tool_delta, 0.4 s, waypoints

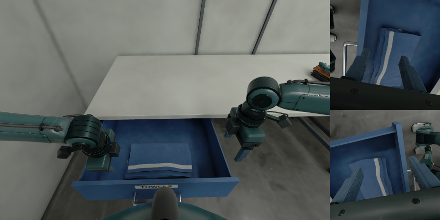R 223 401 274, -1 100 0, 3 0 -100, 80. L -180 452 252, -1 97 23, -1 -23 97, 52. Base. Head 0 42. Camera 1333, 0 67 74, 100 0 0

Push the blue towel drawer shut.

R502501499499500500500 L499497500500500500500 B500500500 E500499
